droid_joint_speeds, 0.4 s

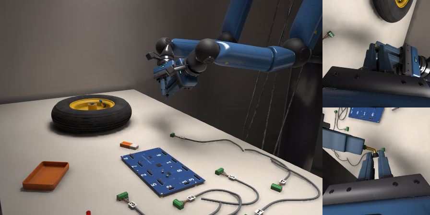R joints -4 11 84 43 -78 147, 551 -33 947, 21 68 -70, 62 -65 -44, 14. L joints -7 12 85 43 -78 -168, 559 6 974, 21 -70 -68, 2 -69 72, 9. Torso joints 800. Base. Camera 992 959 1222, -37 -88 -29, -92 38 2

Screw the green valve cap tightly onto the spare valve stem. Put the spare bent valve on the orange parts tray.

[0.00, 0.00, 0.00, 0.00, 0.00, 0.00, 1.00, 0.00, 0.00, 0.00, -0.01, 0.00, -0.01, 0.82, 0.000, 0.000, 0.000, 0.000]
